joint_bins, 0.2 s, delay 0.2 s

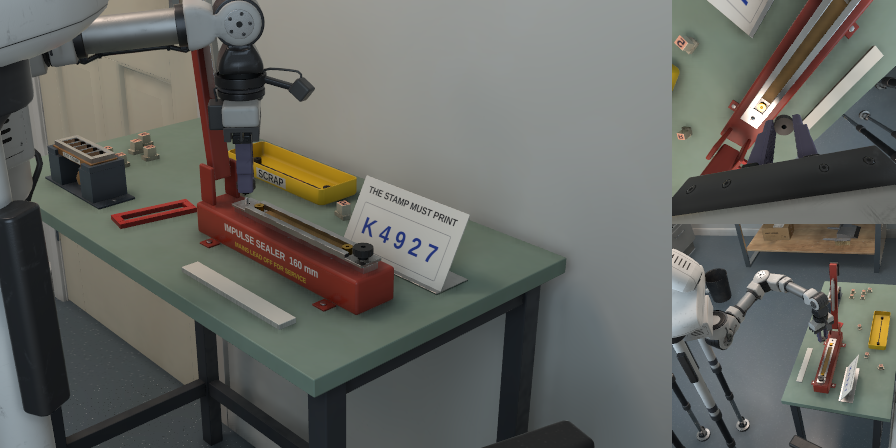R joints -50 103 82 106 75 94 6, 713 -43 124, 0 -1 -100, -90 -44 1, 25. Torso joints 526. Base. Camera -391 -657 609, 84 36 -40, 40 -92 -1

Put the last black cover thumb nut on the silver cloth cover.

126 127 129 120 130 129 140 49 128 128 128 128
